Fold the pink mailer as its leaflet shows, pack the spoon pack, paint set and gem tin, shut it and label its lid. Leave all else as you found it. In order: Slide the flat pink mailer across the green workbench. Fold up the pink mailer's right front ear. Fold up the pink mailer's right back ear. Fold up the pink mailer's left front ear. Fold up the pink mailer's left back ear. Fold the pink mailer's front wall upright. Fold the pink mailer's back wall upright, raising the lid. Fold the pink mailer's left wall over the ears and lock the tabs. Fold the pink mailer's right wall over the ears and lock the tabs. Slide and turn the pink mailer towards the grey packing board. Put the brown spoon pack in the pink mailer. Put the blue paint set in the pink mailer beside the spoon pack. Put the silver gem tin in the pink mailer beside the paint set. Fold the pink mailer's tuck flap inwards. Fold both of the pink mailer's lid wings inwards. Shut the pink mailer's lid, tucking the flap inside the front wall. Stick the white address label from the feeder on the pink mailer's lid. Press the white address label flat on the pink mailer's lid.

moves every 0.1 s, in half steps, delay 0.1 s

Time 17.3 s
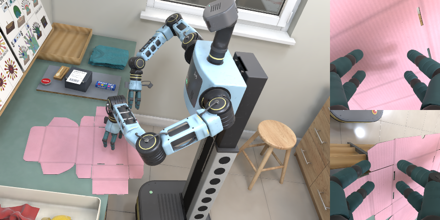C540 R507773567506582443509443419052t518465631i519533631m481533631r481467631e550689646 L488776510500600499464499407065t519540631i519459631m481459631r481541631e523712442

Ri500506500m500506500r500494500
hold
hold
L501498498500500500500
L501504498
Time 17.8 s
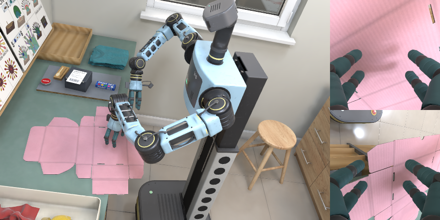C540 R507773567506582443509443419058t518463631i519537631m481537631r481463631e550689646 L489776511500600500462500407065t519541631i519459631m481459631r481541631e523712443

L502530501e499504509
R502506497498500499500 L503558502
R500534496488498497500 L502568501
R499566495474498496500 L502560501
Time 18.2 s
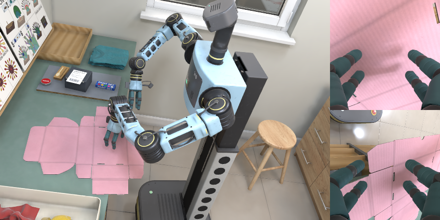C540 R507774566507580441509440420058t518463631i519537631m481537631r481463631e549691646 L489785512500600500462500407065t519541631i519459631m481459631r481541631e523714445

R496592491463500496500 L503538499
R498598480460502497500e471574471
R502568457472502500500
R507524439
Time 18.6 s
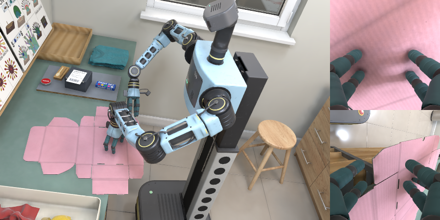C540 R507788564509566426507425434058t518463631i519537631m481537631r481463631e544702641 L489788512500600500462500407065t519541631i519459631m481459631r481542631e524716446

R513472447 Lr500499500
R517436468
R516418477
R518418466
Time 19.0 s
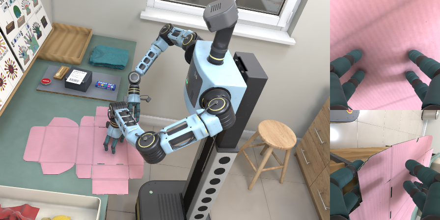C540 R509782555508565424508424436058t518463631i519537631m481537631r481463631e545699643 L489788512500600500462500407065t519541631i519459631m481459631r481541631e524716446

R517428445
R515446428 Lt500501501
R515470413 Lr500499501
R512496409498500499500r500501500
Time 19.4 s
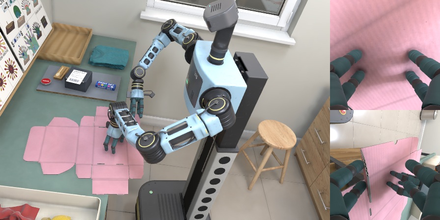C540 R512772546508565424508424436058t518462631i519537631m481537631r481462631e543699642 L489788512500600500462500407065t519541631i519459631m481459631r481542631e524716446

R509520415t500501500
R504536428e456548457 Lm500499501
R501542447 Li500499501r500498500
R497538466
